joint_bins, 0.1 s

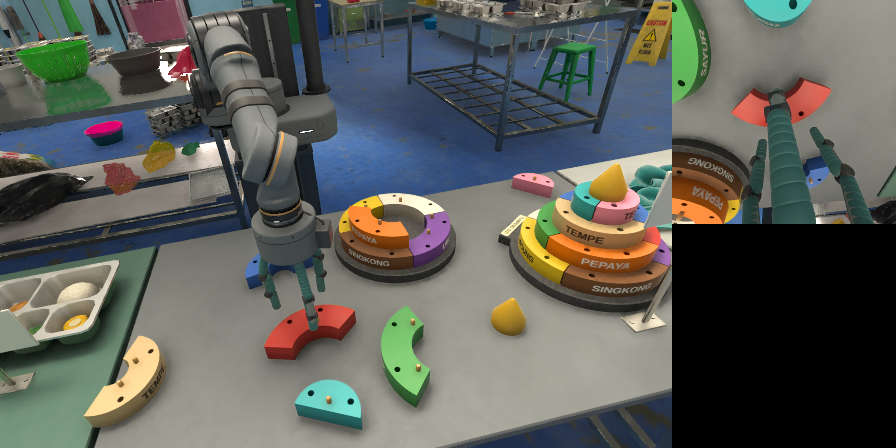R joints 34 -48 57 72 -16 60 -46, 637 24 69, -1 1 -100, 68 -73 -1, 89. Torso joints 776. Base. Camera 1134 49 582, -81 9 -57, 18 98 -10

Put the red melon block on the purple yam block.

129 128 132 128 130 123 129 176 128 128 128 128
